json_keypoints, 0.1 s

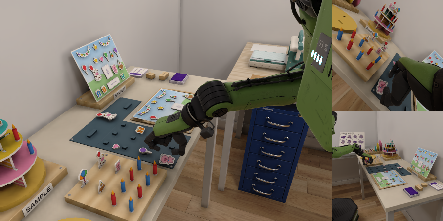R 331 -301 30, 6 -12 -99, 98 -16 8, 18, tips 17 24 107, 17 70 108, 7 44 74, -10 40 66. Base. Camera 286 301 522, 6 -86 -51, -100 -7 -1
{"arm": {"points": [323.9, -286.6, 148.6, 312.3, -298.3, 28.3, 349.2, -304.5, 31.2], "thumb": [17.1, 24.1, 106.7], "index": [16.9, 69.7, 108.0], "middle": [6.6, 43.6, 73.8], "ring": [-10.0, 40.4, 65.8]}, "base": [0.0, 0.0, 0.000]}

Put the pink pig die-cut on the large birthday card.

{"arm": {"points": [321.3, -284.0, 145.6, 303.8, -293.8, 24.7, 352.4, -301.9, 28.4], "thumb": [15.1, 16.1, 106.7], "index": [15.9, 77.8, 108.0], "middle": [6.6, 43.7, 73.9], "ring": [-10.0, 40.4, 65.9]}}
